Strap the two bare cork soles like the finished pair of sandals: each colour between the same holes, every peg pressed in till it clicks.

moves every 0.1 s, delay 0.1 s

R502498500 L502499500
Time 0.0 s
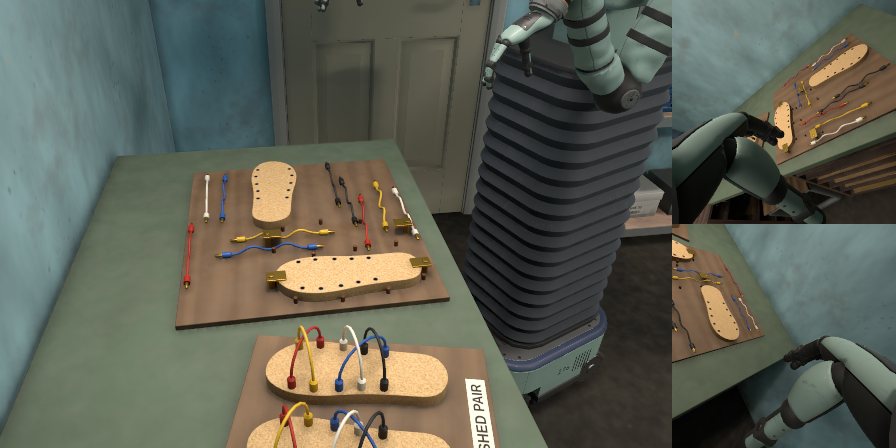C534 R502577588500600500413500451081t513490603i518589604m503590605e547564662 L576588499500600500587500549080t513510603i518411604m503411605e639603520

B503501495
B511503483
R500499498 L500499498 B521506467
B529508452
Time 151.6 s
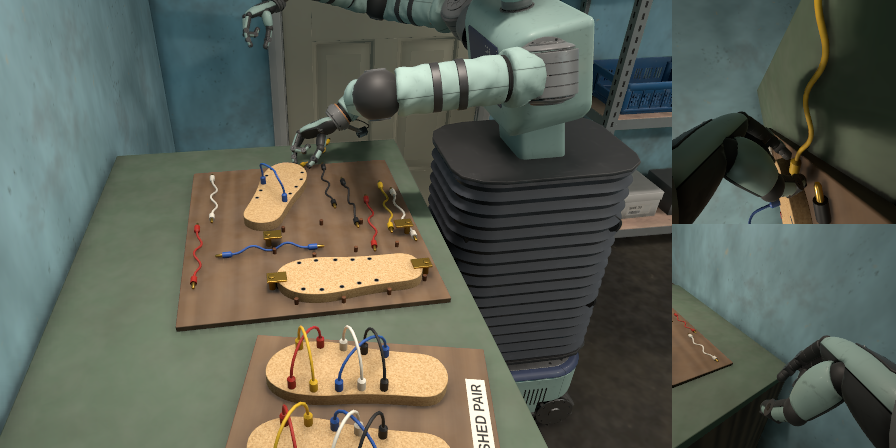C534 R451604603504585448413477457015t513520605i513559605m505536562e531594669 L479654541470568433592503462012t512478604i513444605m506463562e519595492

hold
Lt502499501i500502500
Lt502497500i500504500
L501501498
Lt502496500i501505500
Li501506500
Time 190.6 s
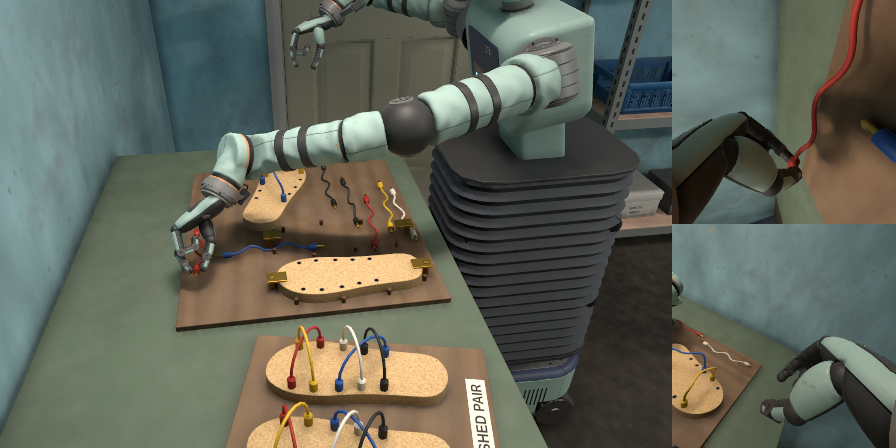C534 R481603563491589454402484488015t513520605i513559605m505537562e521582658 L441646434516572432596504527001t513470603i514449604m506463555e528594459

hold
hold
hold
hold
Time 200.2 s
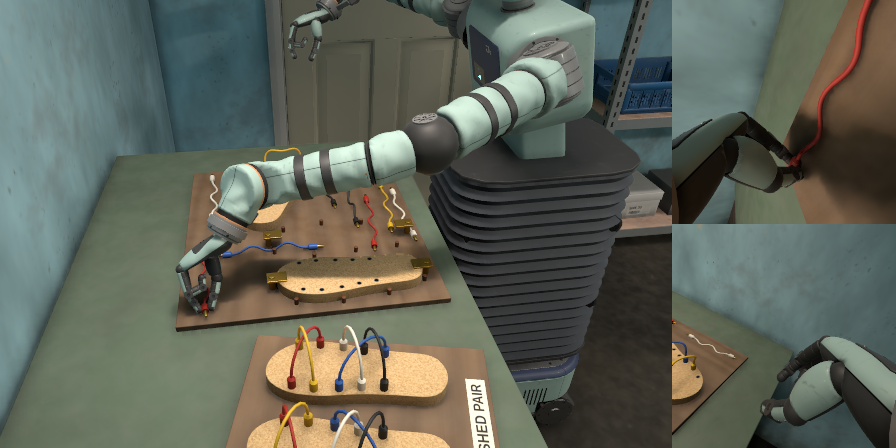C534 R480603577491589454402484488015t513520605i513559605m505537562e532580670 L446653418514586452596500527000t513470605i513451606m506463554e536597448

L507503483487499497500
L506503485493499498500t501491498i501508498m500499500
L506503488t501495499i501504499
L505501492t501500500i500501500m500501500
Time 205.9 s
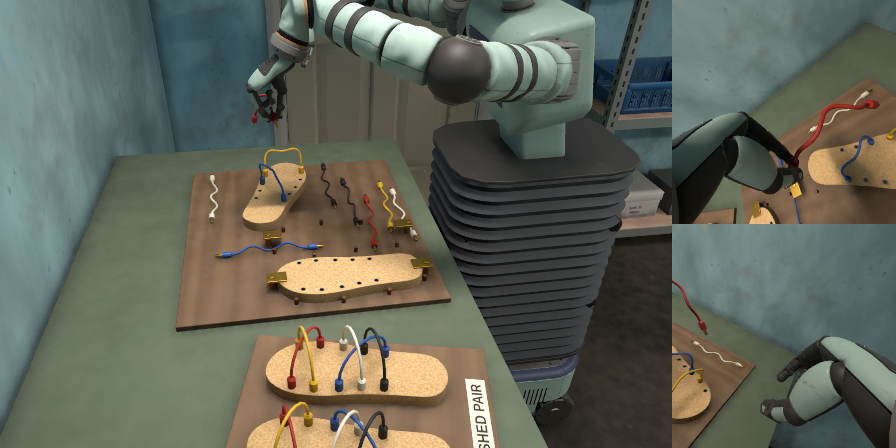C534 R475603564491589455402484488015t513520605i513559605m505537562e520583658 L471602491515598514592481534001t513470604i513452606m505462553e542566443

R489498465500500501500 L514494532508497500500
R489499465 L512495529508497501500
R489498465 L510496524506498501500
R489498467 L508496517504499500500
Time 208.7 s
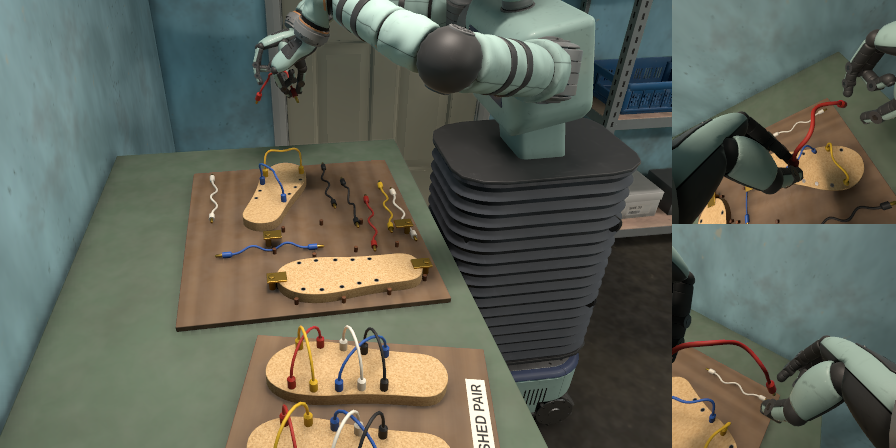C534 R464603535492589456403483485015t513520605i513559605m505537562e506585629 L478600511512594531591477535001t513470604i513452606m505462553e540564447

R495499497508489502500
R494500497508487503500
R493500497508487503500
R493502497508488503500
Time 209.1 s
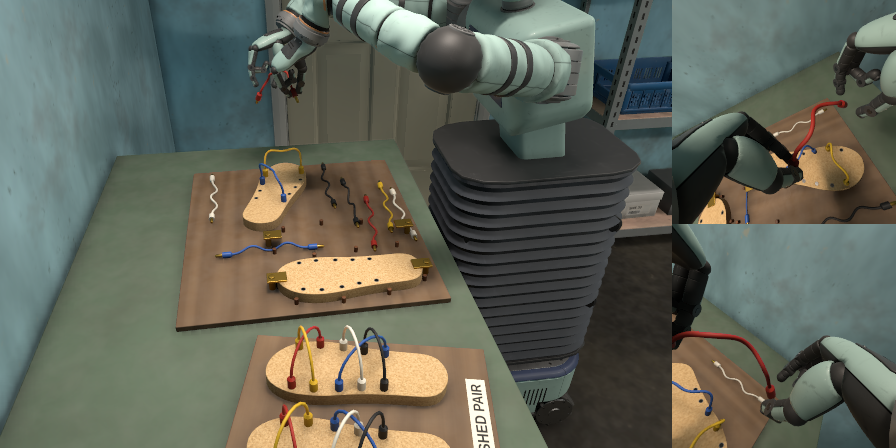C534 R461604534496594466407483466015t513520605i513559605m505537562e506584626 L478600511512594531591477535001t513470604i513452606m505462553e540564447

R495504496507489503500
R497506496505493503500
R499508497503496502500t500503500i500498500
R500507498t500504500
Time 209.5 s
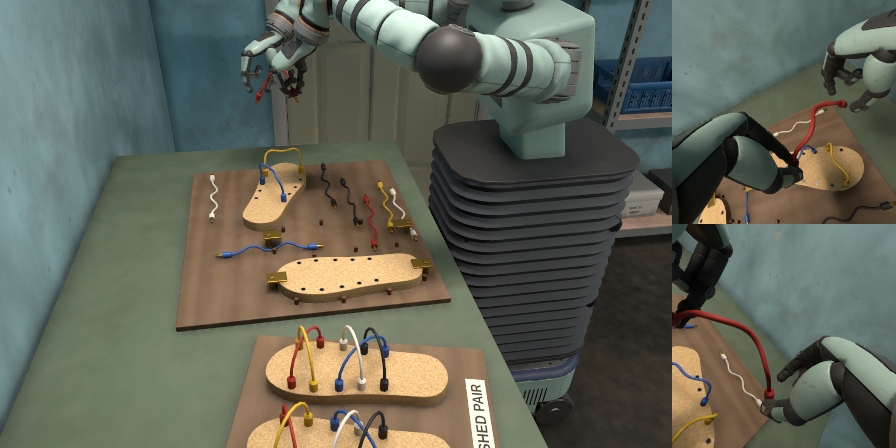C534 R459607532496596474414483452015t513520605i513559605m505537562e505585623 L478600511512594531591477535001t513470604i513452606m505462553e540564447

R501503499t501508499i501494499m500500499
R501500500t500501500i499500500m500500501
R501499501t500504499i500496499m500500499
Rt499497500i499501500m500500501
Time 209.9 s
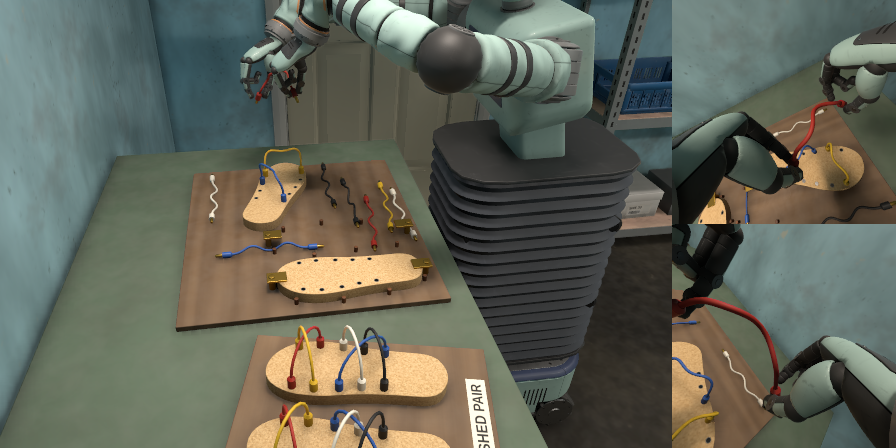C534 R458608531496597475414484451008t513525604i513556605m505537562e505586623 L478600511512594531591477535001t513470604i513452606m505462553e540564447

Rt500498500
Ri500501501
hold
hold
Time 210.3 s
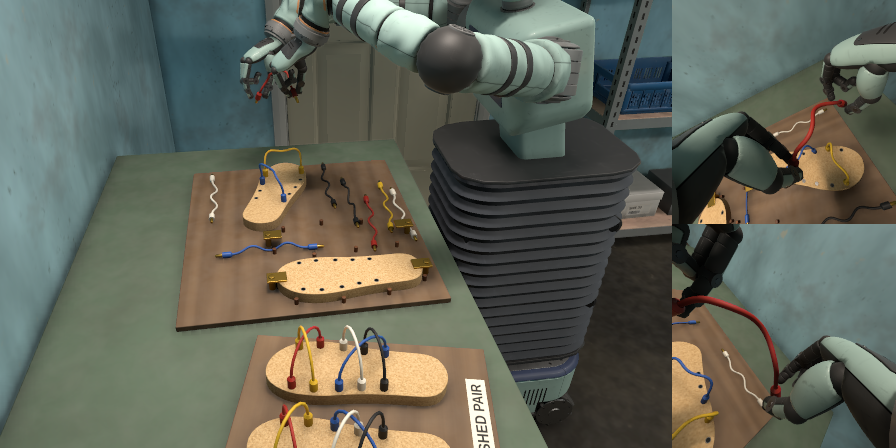C534 R458608532496597475414483451010t513523604i513556606m505537563e505586623 L478600511512594531591477535001t513470604i513452606m505462553e540564447

Rt500502500i500497500
Rt500504500i500494500
Rt500504500
Rt500504500i501494500
Rt500504500i501494500
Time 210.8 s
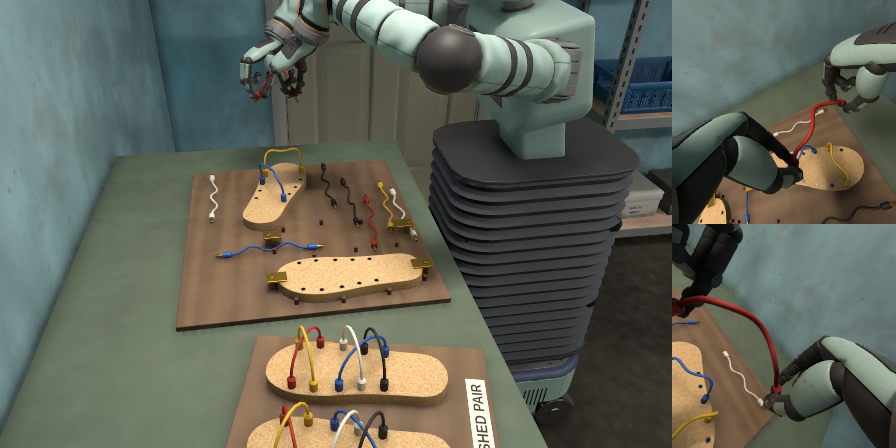C534 R458608532496597475414483451003t513527604i513550606m505537563e505586623 L478600511512594531591477535001t513470604i513452606m505462553e540564447

Ri501494500
Rt500502499i500496498m500500499
Rt501507497i501492496m500500498
Rt501512496i502488495m500500497 Lt500488496
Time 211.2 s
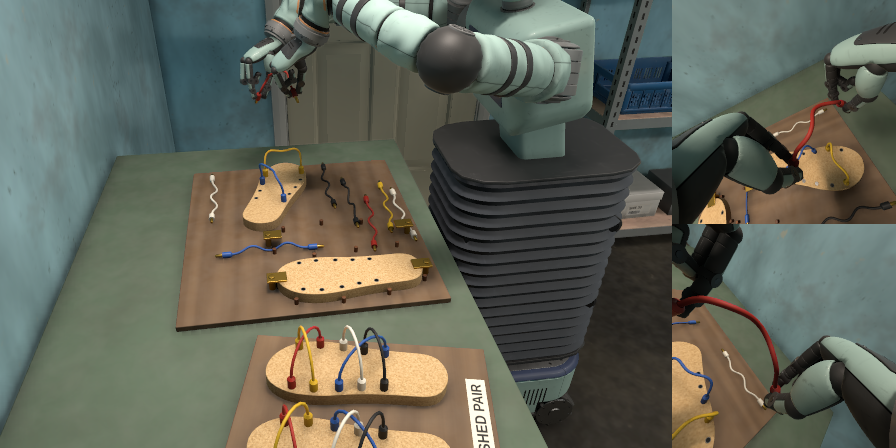C534 R458608532496597475414483451002t513527604i513547605m505537562e505586623 L478600511512594531591477535001t513470604i513452606m505462553e540564447

Ri502489496m500500497
Rm500500497
Rm500500497
R501499501t501507498i501493497 L501499501
R501500501499500499500t501504499i501496499m500500497 L502501501501500501500
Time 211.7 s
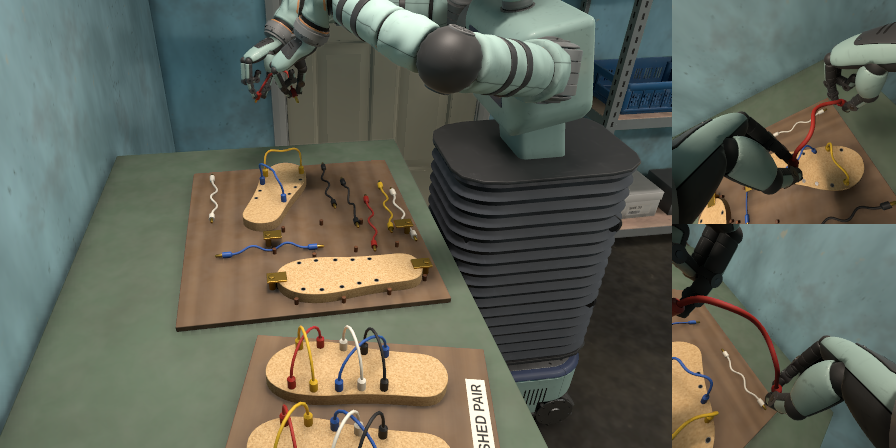C534 R458609532496597475414483451001t513529604i514547605m505537558e505586623 L478600511512594531591477535001t512470604i513452606m505462553e540564447

R501503501498499498500 L502505501502499502500
R502510500495498495500 L502513501505497505500
R502517499491497492500 L503523502507496508500
R502523499489497490500 L503530503509496510500
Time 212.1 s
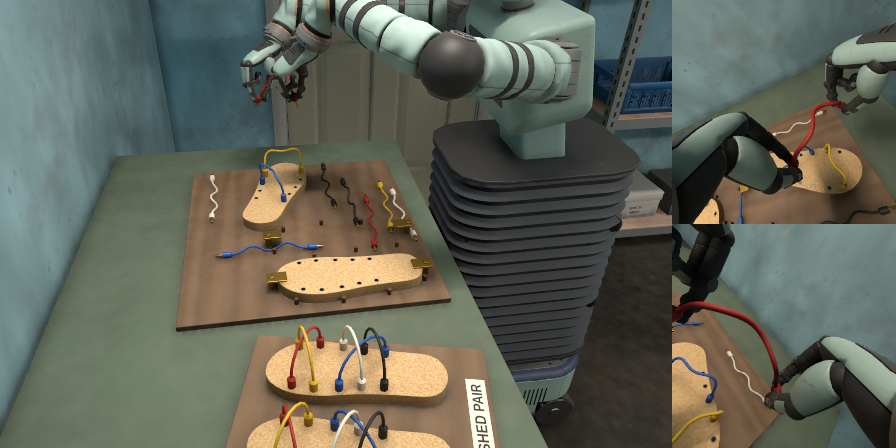C534 R459612531502595469414486451002t513528604i514548606m505537555e505591625 L479605512506593536591480537001t512470604i513452606m505462553e542569443

R503527499488497488500 L503535503511496511500
R503528499487496487500 L504537503512496512500
R503528499487496488500 L505537503512496512500
R503528499487497488500 L504537503511496512500
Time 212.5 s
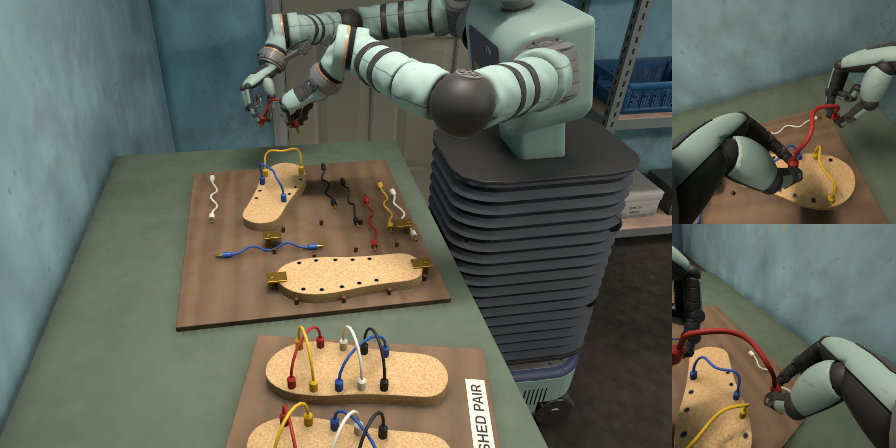C534 R460625530521585453415492448002t513528604i514548606m505537555e508604627 L479621513488585551591489540001t512470604i513452606m505462553e547583436

R503528499488498487500 L504536504511497513500
R503528499489498488500 L504535504510497512500
R503525499490498490500t501506499i500493498 L503531502508498510500
R502519500493499494500 L502523502506499507500
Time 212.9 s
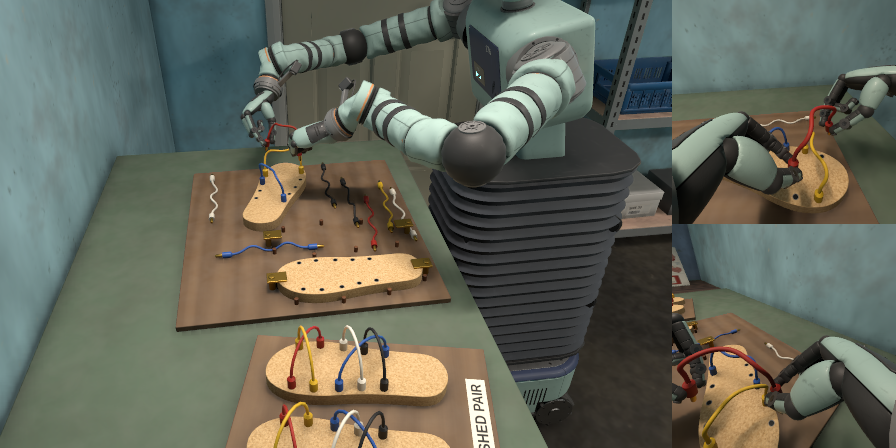C534 R461637529538570440416499445001t513529604i514547606m505537555e511616625 L480637515471573562590498543001t512470604i513452606m505462553e552600434

R502514500497500497500t500504499i500495498 L501516501503499504500
R502507501t500504499i501495499m500501499 L501508501
R501502501t499501501i500499501m500500507 L501502501
R501499501500500500500
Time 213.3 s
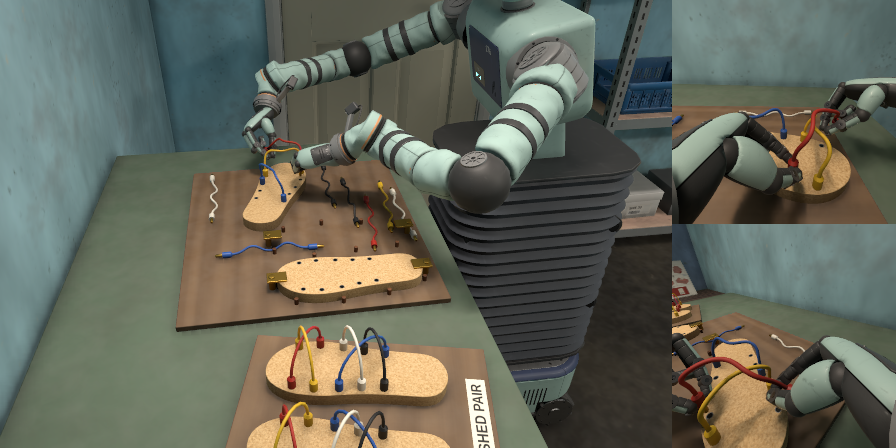C534 R462643529541566437416500445000t514533604i514542605m505537555e513619624 L480643516467568565590501544001t512470604i513452606m505462553e553606434

Rt499503501i500497500
Rt500505500i500499500
Rt500505498i501495498
Rt501505498m500500498
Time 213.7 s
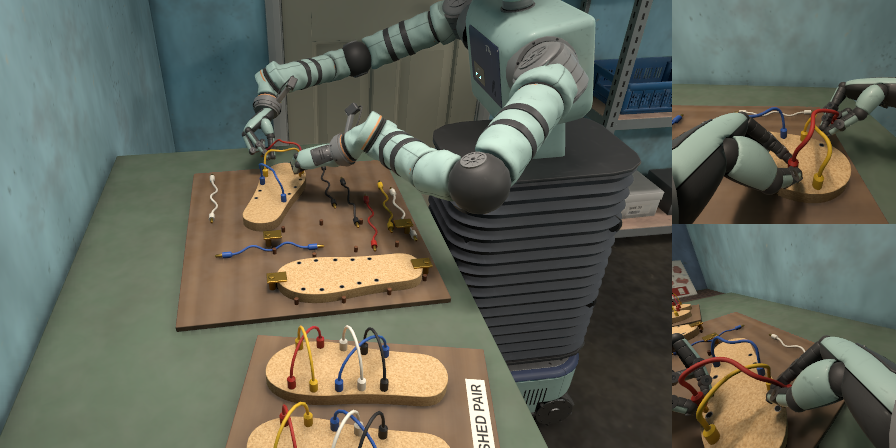C534 R462643529542565437416500445000t513533605i514543605m505537562e513619624 L480643516467568565590501544001t512470604i513452606m505462553e553606434

Rt501508497i502490497m500500497
Rt501513495i502486494
Rm500500497
R501497501i501488495 L501497501
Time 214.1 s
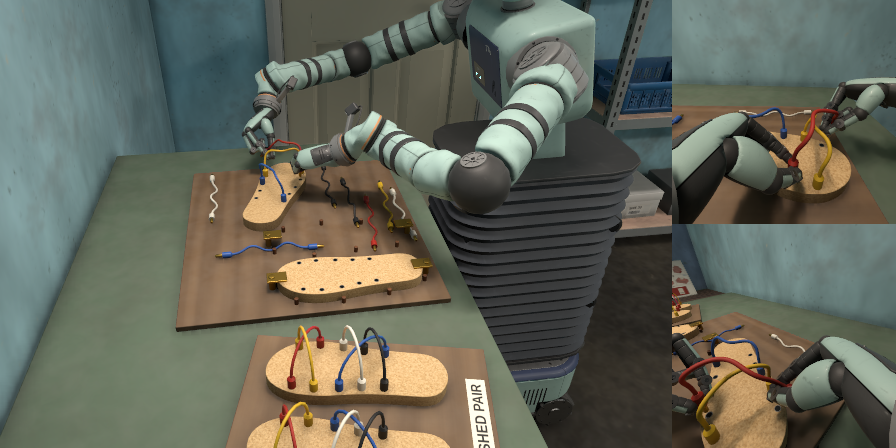C534 R462643529542565437416500445000t512534604i516541605m505537559e513619624 L480643516467568565590501544001t512470604i513452606m505462553e553606434

R500496502t502511496i500490496 L501496501499500499500t502488496
R499494502t502502498i499498498m500500501 L501493501499500498500
R499493502t501493500i497510501m500500504 L501490501499500497500
R499493502t500489500i495515500m500500505 L500486501498500496500
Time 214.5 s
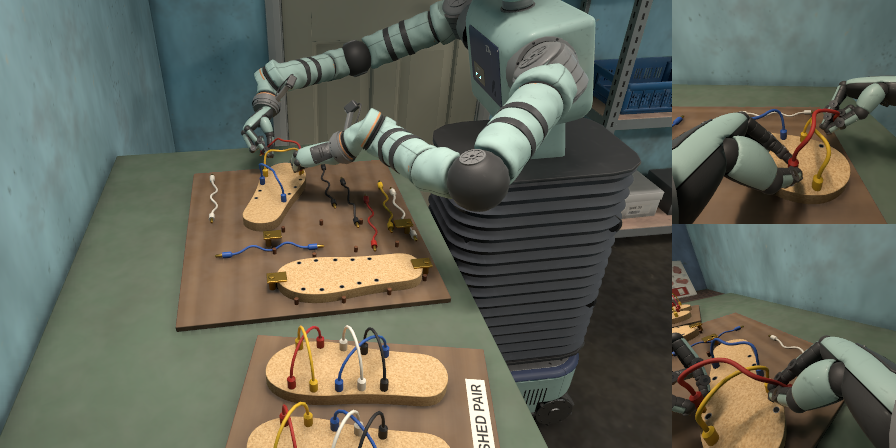C534 R461641529542565437416500445000t512533604i517540605m505537558e512618624 L480642516469570564590500544001t513470604i513452606m505462553e552603434

R499493502t500500501i498506501 L500484501497500495500
R499494502t500497500i498506499 L500483501497500494500
R500496502t500494500i499508499 L500482501497500494500
R501496501501500502500t500492500i499509500 L500482501497500495500
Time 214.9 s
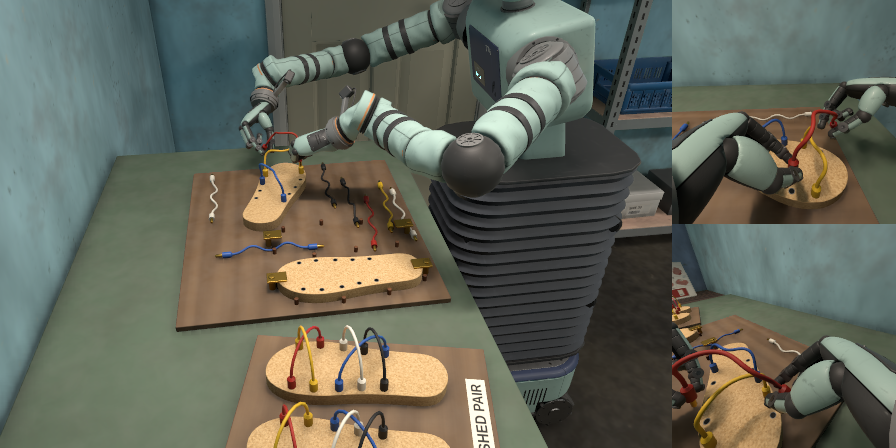C534 R460639530542566437416500445003t512528605i513550606m505537563e512617624 L480635516475575562589494544001t513470604i513452606m505462553e549596435

R501495502504500505500i500507500 L500484501497500495500
R500493503507500508500 L500485501497500495500
R499491503509500511500 L501488501498500496500
R499490504510499513500 L501492501499500497500
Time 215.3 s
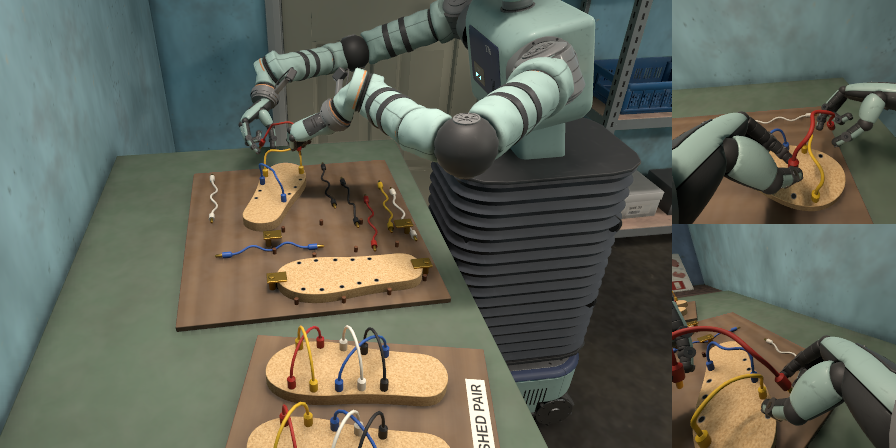C534 R459638531535574442417497445014t512521605i513558605m505537563e511613626 L479629516480579558589489545001t513470604i513452606m505462553e546590437

R499489504511500514500 L501494500
R499489504512501514500
R500489504511500513500
R500491503509500511500
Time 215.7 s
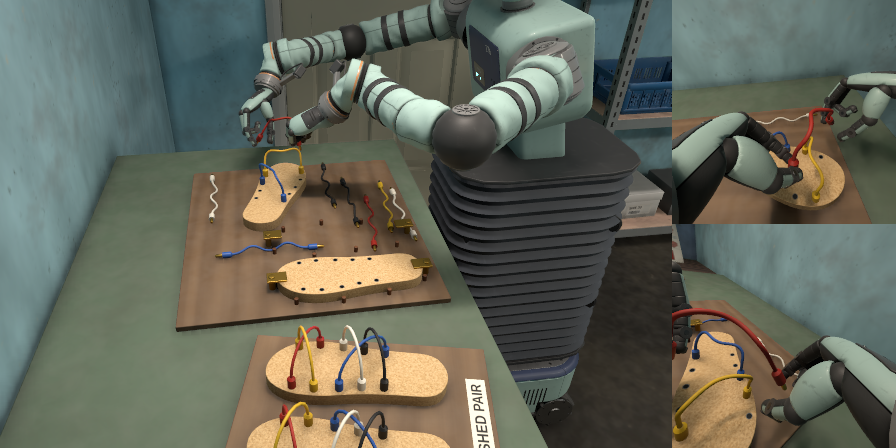C534 R458634533518588456418489444015t512520605i513558605m505537563e509607627 L480628516482580558589488545001t513470604i513452606m505462553e546589437

R500494502506501508500
R500495502504501505500
hold
hold
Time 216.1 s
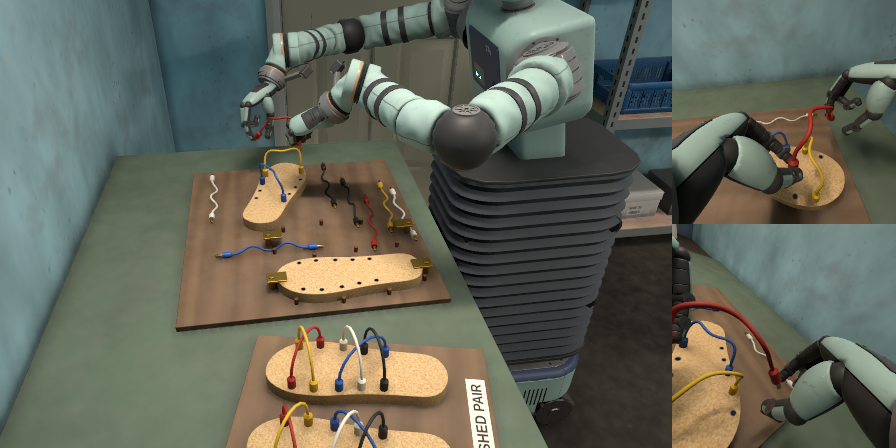C534 R457632534508593464419485443015t512520605i513558605m505537563e508605627 L479628516482580558589488545001t513470604i513452606m505462553e546589437

hold
R502498500501502503500
R502497499501504506500
R503496497502506509500
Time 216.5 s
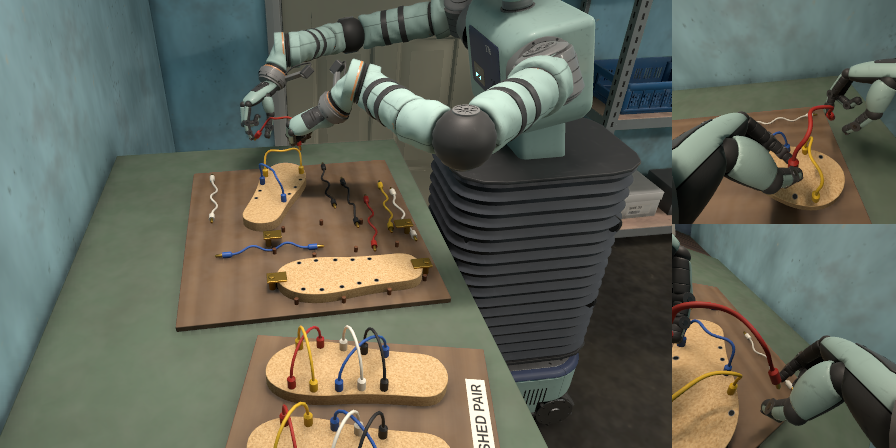C534 R457632533504593465418483445015t512520605i513559605m505537563e508605628 L479628516482580558589488545001t513470604i513452606m505462553e546589437

R503495495503508512500
R503494494502509513500
R503494495502509512500t501503500i500497500
R503495497502507508500t501506499i500496499m500500499
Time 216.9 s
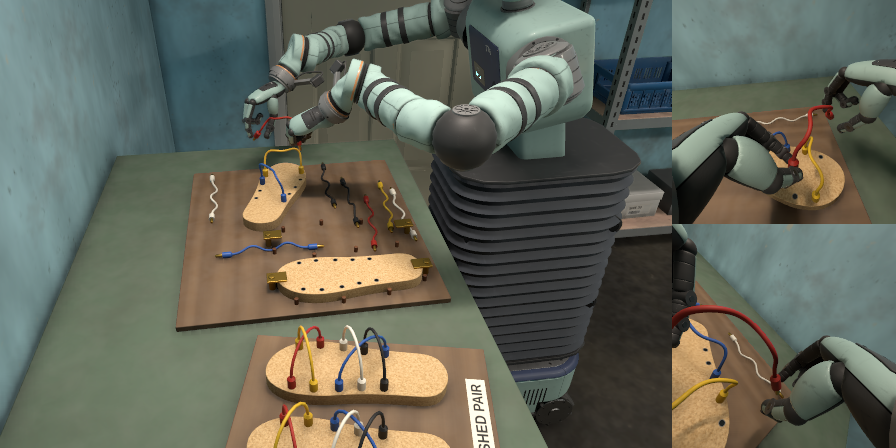C534 R457631531483593469416470454014t512521605i513558605m505537563e509607625 L480628516482580558589488545001t513470604i513452606m505462553e546589437

R502497499501504505500t501502500i500498500
R502498499
Rt500499500
Rm500500501
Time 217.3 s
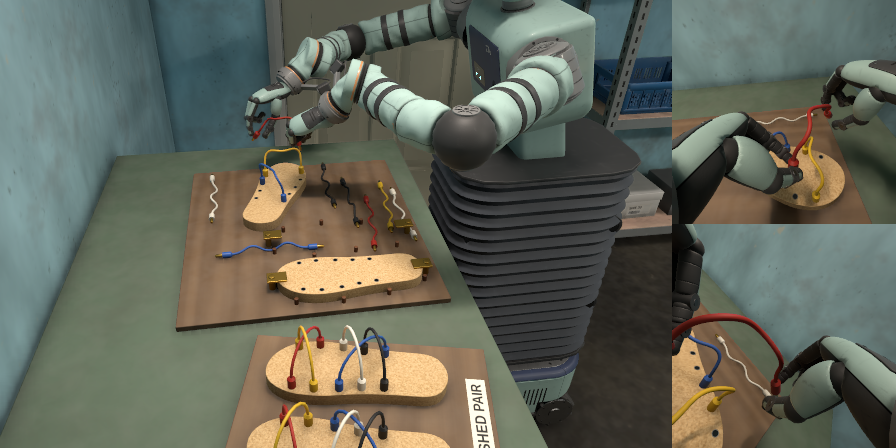C534 R457630530476593471416465458010t513523605i513556605m505537562e509608624 L479628516482580558589488545001t513470604i513452606m505462553e546589437

hold
hold
R500498500
hold
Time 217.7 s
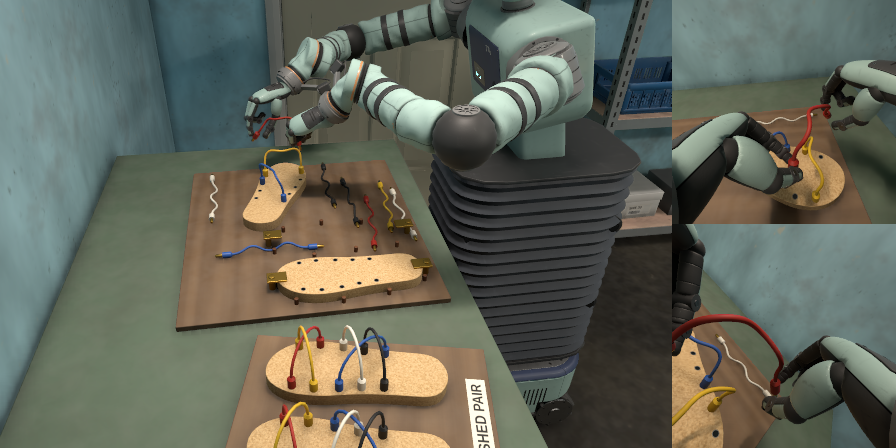C534 R457630530476593471416465458010t513523604i513556605m506537563e509608624 L480628516482580558589488545001t513470604i513452606m505462553e546589437

R499497499
R498497497
R499497497
R499497498
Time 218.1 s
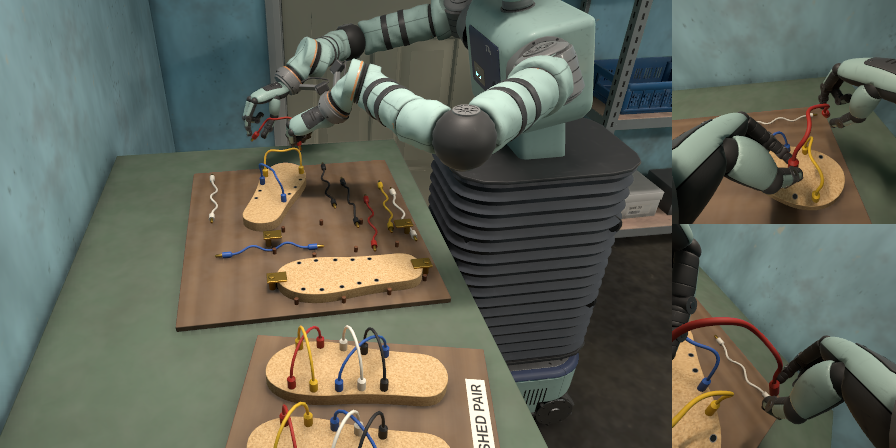C534 R456630529476593471416465458010t513523604i513556605m506537563e508608623 L479628516482580558589488545001t513470604i513452606m505462553e546589437

hold
hold
hold
hold
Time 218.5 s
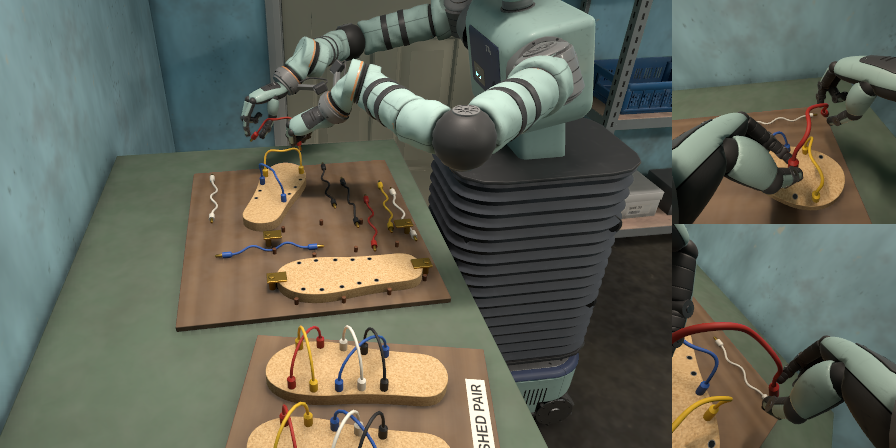C534 R456629529476593471416465458010t513523604i513556605m506537563e508608622 L480628516482580558589488545001t513470604i513452606m505462553e546589437

hold
hold
hold
hold
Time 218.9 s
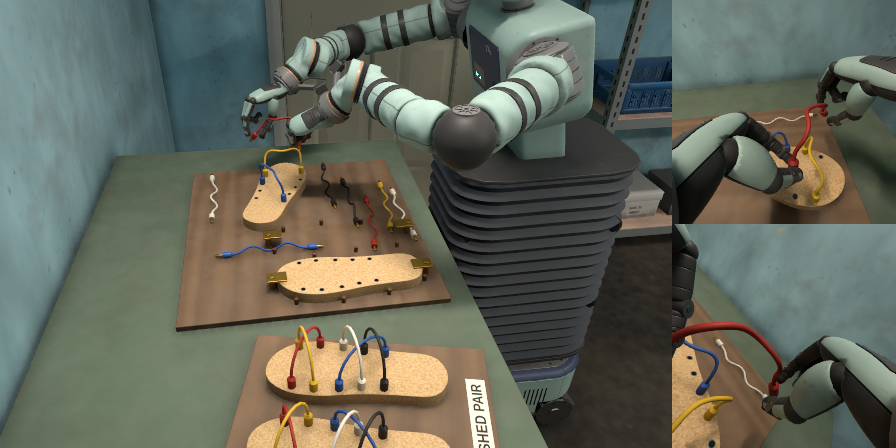C534 R456629529476593471416465458010t513523604i513556605m506537563e508608622 L480628516482580558589488545001t513470604i513452606m505462553e546589437

R501498500
hold
R500498499
R500499499t500502500i500497500
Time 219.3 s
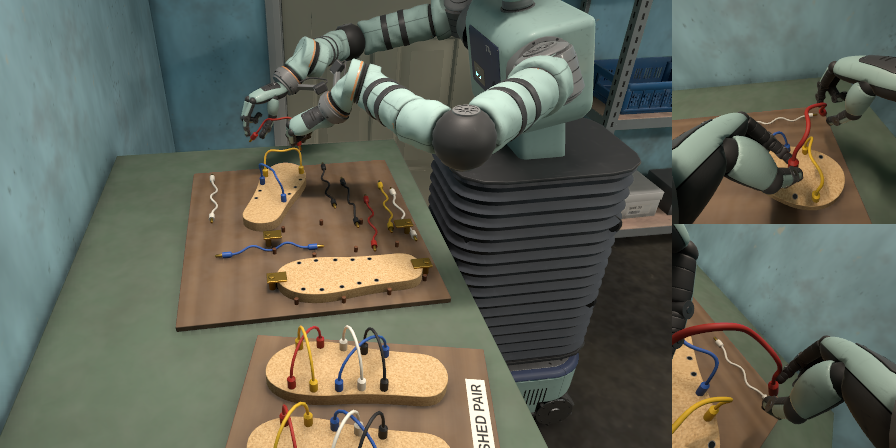C534 R455629529476593471416465458010t513523604i513556605m506537563e508608622 L480628516482580558589488545001t513470604i513452606m505462553e546589437

R501499499t500504500i500495500
Rt500504500i500495500
Rt499504500i500494500
Rt500504500i501494500
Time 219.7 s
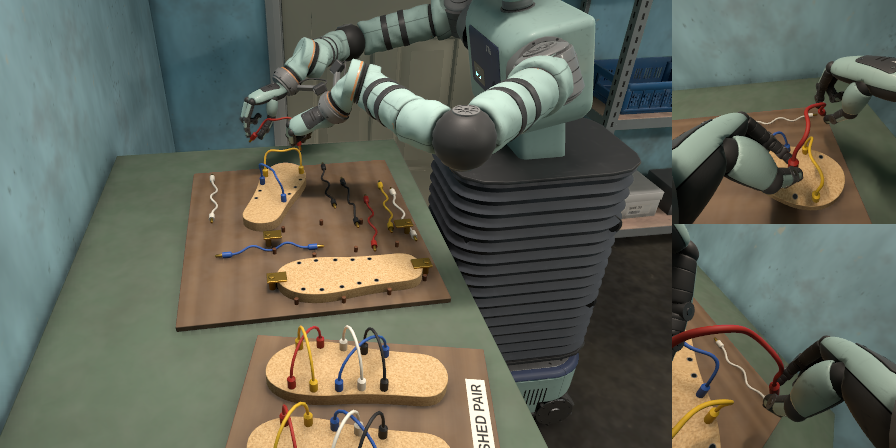C534 R455629528476593471416465458005t513527604i513552606m506537563e508608621 L479628516482580558589488545001t513470604i513452606m505462553e546589437

Rt500504500i501494500
Rt500502499i500497499
Rt501506498i501493497m500500498
Rt501511496i502489495m500500497
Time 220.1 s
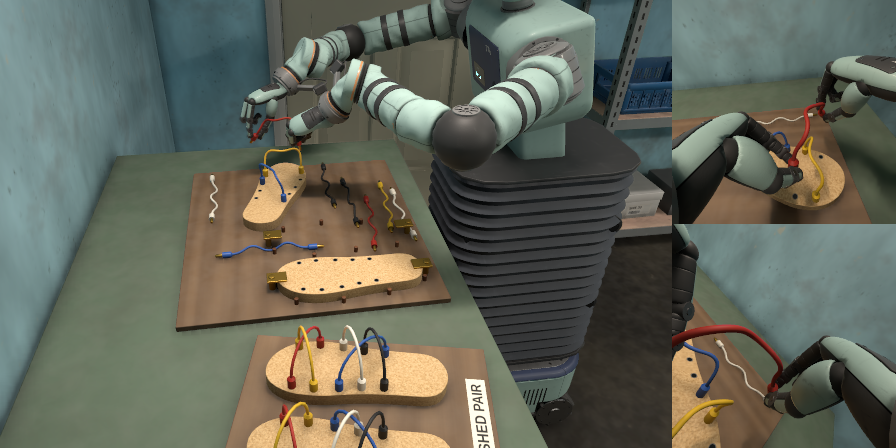C534 R455629528476593471416465458002t513528605i513548606m506537563e508608621 L480628516482580558589488545001t513470604i513452606m505462553e546589437

Rt501512496i502488495
Rt501512496m500500497
Ri502489496
Rm500500497
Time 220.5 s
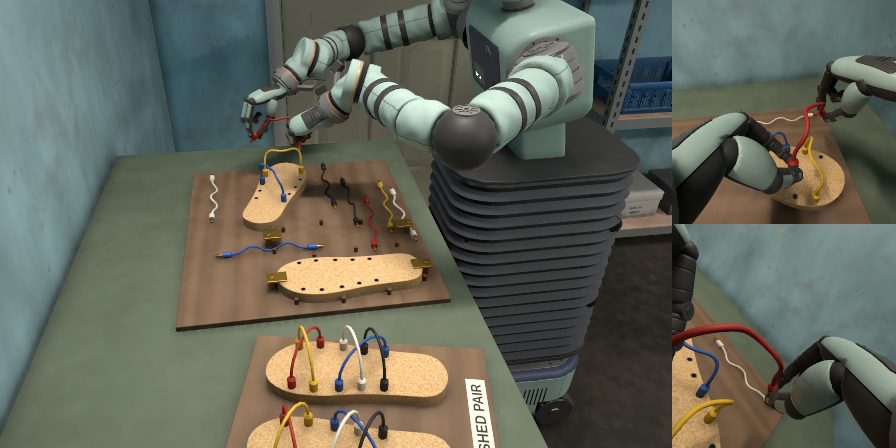C534 R455629528476593471416465458001t513529604i513547605m506537560e508608621 L480628516482580558589488545001t513470604i513452606m505462553e546589437

hold
hold
Rm500500497
hold
hold
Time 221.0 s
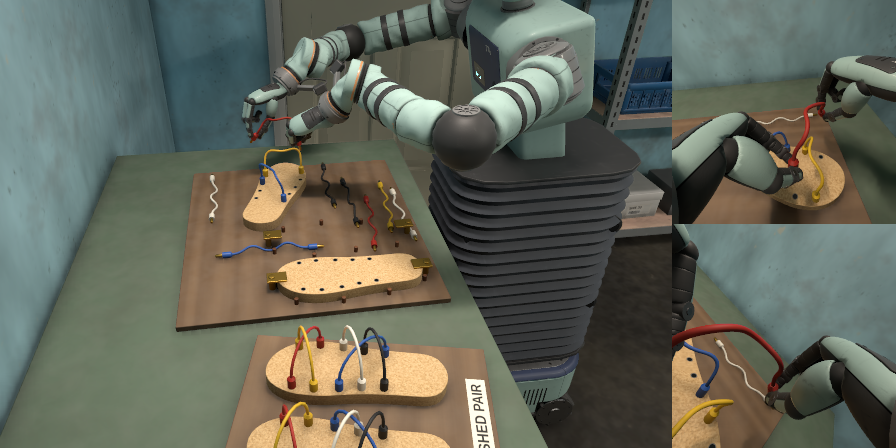C534 R455629528476593471416465458001t513529604i514548605m506537555e508608621 L480628516482580558589488545001t513470604i513452606m505462553e546589437

R501498502m500500498
Rt501509497i501491497
R501498502t500503499i500497499m500501500
R501498502t500499500i500501500m500500501
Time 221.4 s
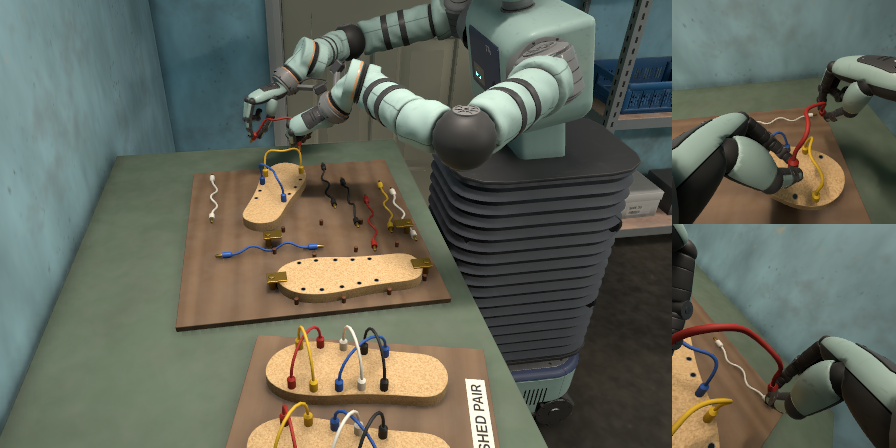C534 R455629528476593471416465458001t513529604i514548605m506537553e508608622 L480628516482580558589488545001t513470604i513452606m505462553e546589437

Rt500499500i500501500
R501498501t500498500i500502500
Rt500498500i500502500
Rt500496500i500504500
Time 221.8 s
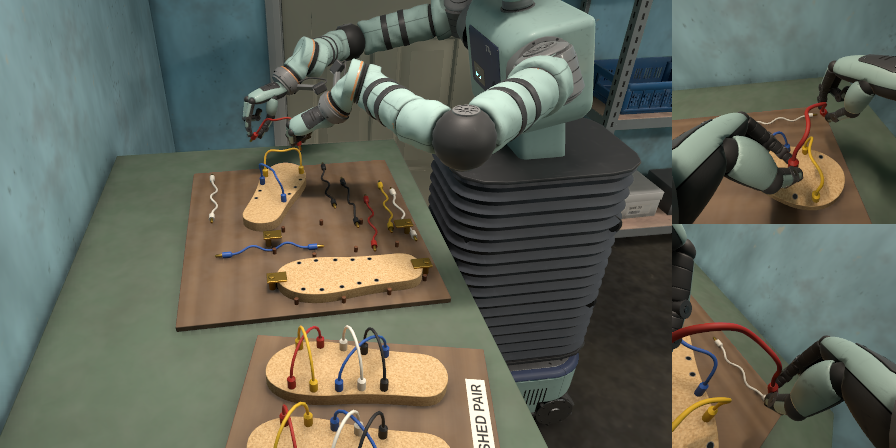C534 R455629529476593471416465458004t513527604i513550606m506537554e508608622 L480628516482580558589488545001t513470604i513452606m505462553e546589437

Rt500497500i500504500m500500502
R501498500m500498503
R501499499i499502500m500498504
R502499499m500498504
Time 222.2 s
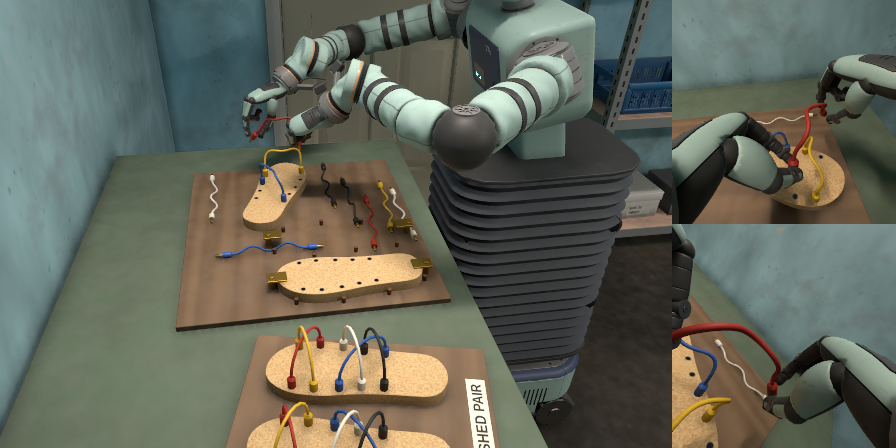C534 R455629529476593471416465458008t512524604i513554605m506536557e508608622 L480628516482580558589488545001t513470604i513452606m505462553e546589437

Rm500500502
Rm500500502
hold
hold
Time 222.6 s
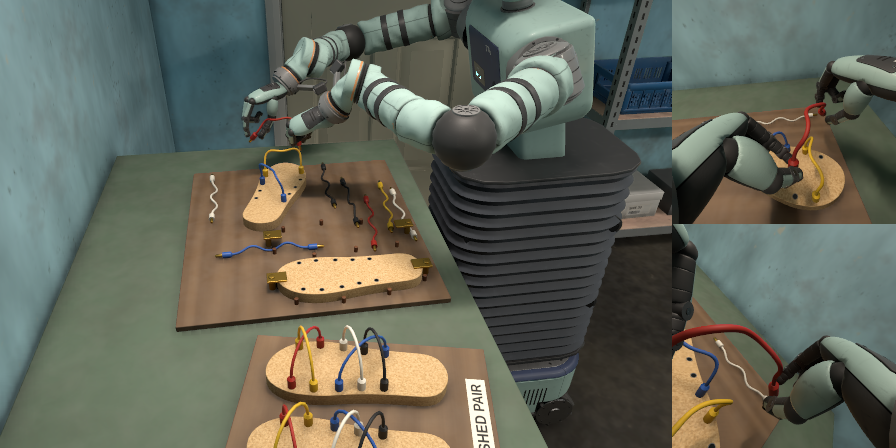C534 R455629528476593471416465458009t513524604i513555606m506535560e508608621 L480628516482580558589488545001t513470604i513452606m505462553e546589437

R501499499m500501501
hold
R500498499
Rm499501501
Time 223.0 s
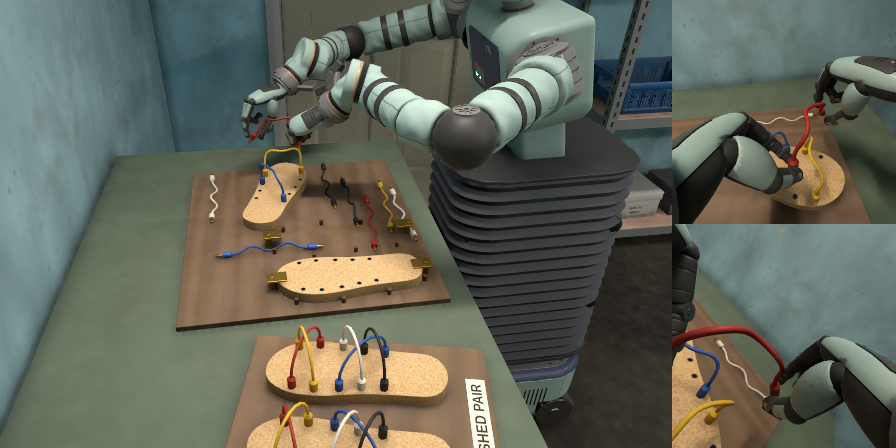C534 R455629528476593471416465458009t513524604i513555606m506536561e508608621 L480628516482580558589488545001t513470604i513452606m505462553e546589437

hold
R501499501t500502500i500496500m500501501
Rt500504500i500494500
Ri501494500m500500501
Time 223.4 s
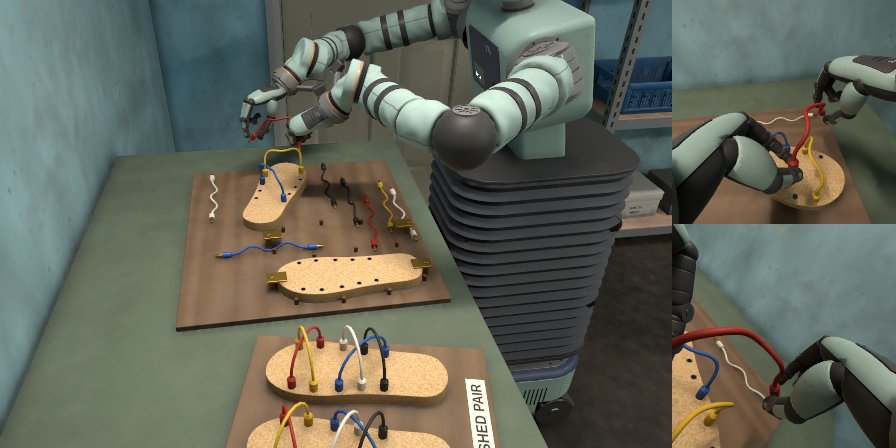C534 R455629527476593471416465458006t513525604i513552606m505537562e508608621 L480628516482580558589488545001t513470604i513452606m505462553e546589437

Rt500504501i501494500
Rt500504500i501494500
Rt500501500i500497499
Rt501506498i501493497m500500499
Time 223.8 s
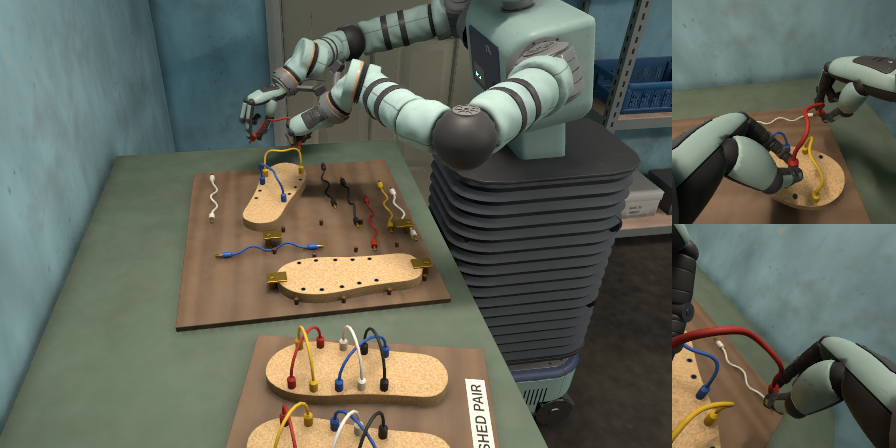C534 R455629527476593471416465458002t513527605i513548606m505536563e508608621 L480628516482580558589488545001t513470604i513452606m505462553e546589437

Rt501511496i502489495m500500497
Rt501512495i502489495
Rt501513496i502488496m500500497
Rt501511497i502490497m500500497
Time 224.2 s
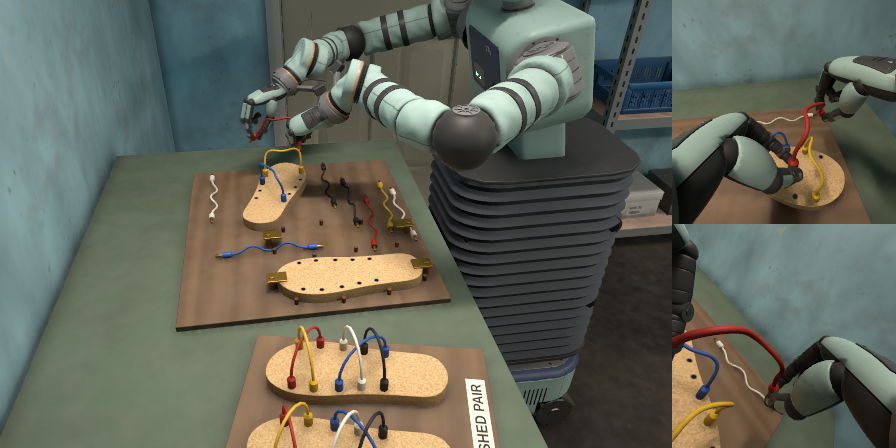C534 R455629527476593471416465458001t513528604i514547605m505537560e508608621 L480628516482580558589488545001t513470604i513452606m505462553e546589437

Rt501507498i501493498
Rt501505499i501494498m500500497
hold
hold
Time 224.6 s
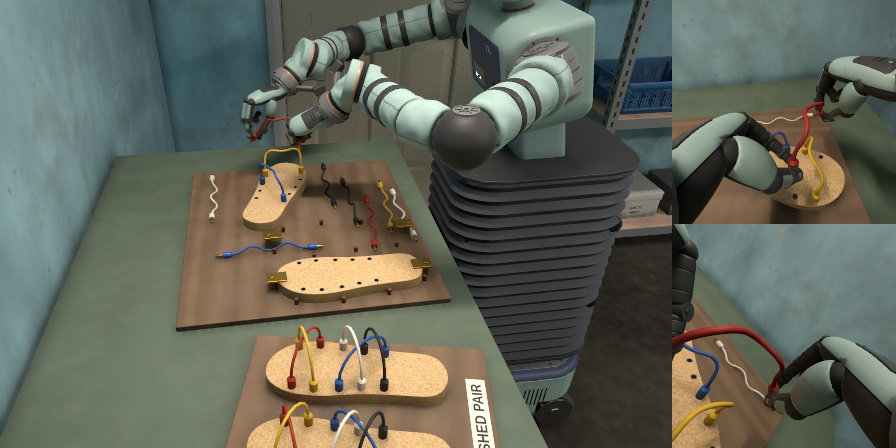C534 R455629527476593471416465458002t513528604i514547606m505537556e508608621 L480628516482580558589488545001t513470604i513452606m505462553e546589437

hold
Rt500503499i500497499
Rt500501500i499500500
Rt500499500i500501500
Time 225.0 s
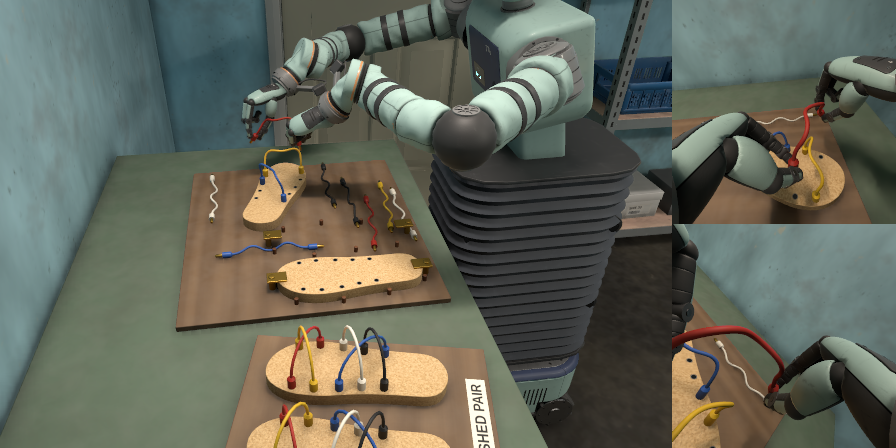C534 R455629527476593471416465458003t513527605i513548606m505537556e508608621 L480628516482580558589488545001t513470604i513452606m505462553e546589437

Rt500498500i500502500
Rt500498500i500502500
Rt500497500i500503500
Rt500498500i499504500m500500502
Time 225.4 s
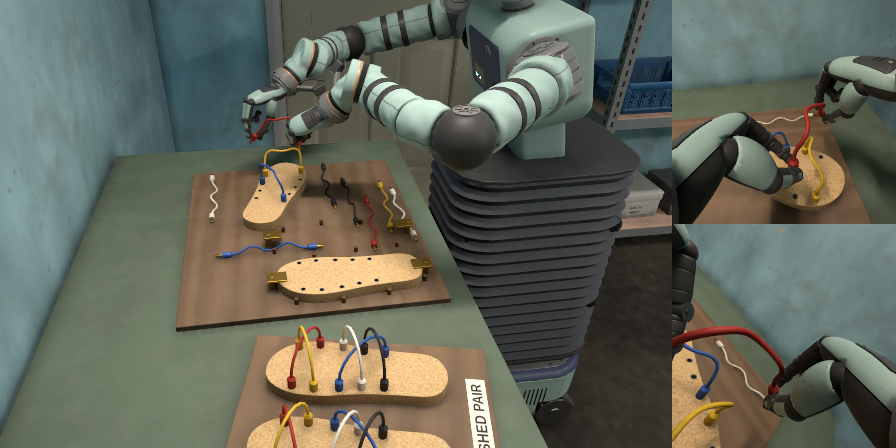C534 R455629527476593471416465458006t512525605i513550606m505537556e508608621 L480628516482580558589488545001t513470604i513452606m505462553e546589437

Rt500501500
hold
Rm500500502
R501498500
Rm500500502
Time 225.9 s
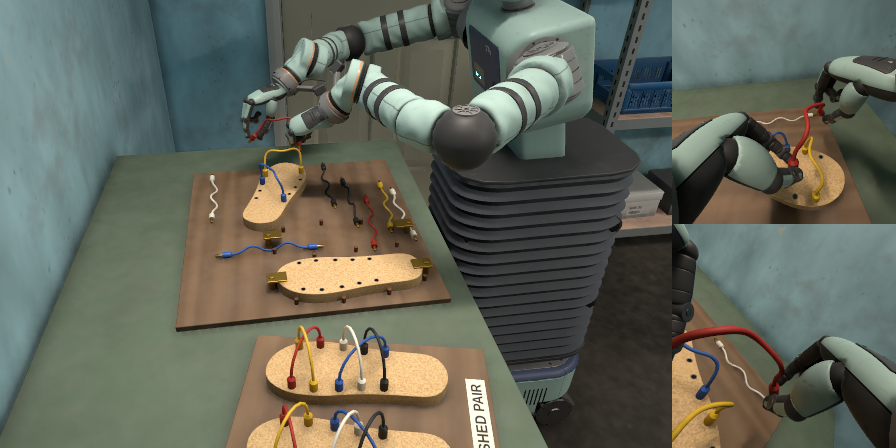C534 R455629527476593471416465458007t513525605i513553606m505537558e508608621 L480628516482580558589488545001t513470604i513452606m505462553e546589437

Rm500500502
R502498500m500500502
Rm500500502
R501499500m500500502
Rt500504500i501495500
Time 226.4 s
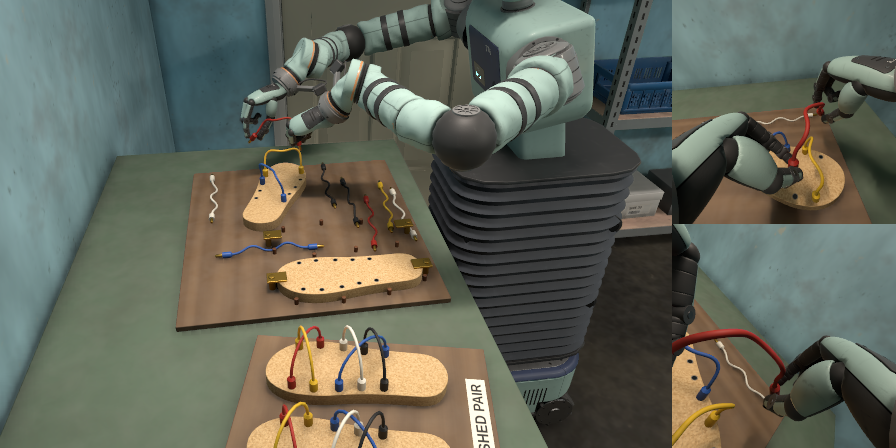C534 R455629527476593471416465458007t513526605i513553606m505536561e508608620 L480628516482580558589488545001t513470604i513452606m505462553e546589437

Rt500506500i501493500
Rt500506500i501493500
Rt500502499
Rt501506498i501493497m500500499
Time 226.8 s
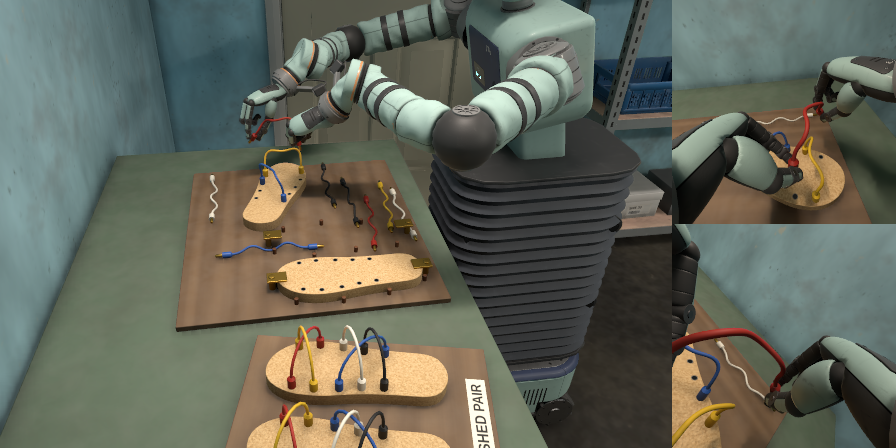C534 R455630527476593471416465458002t512529605i513550607m505536562e508608620 L479628516482580558589488545001t513470604i513452606m505462553e546589437

Rt501511496i502488495m500500497
Rt501514495i502487494
Rm500500497
Rm500500497
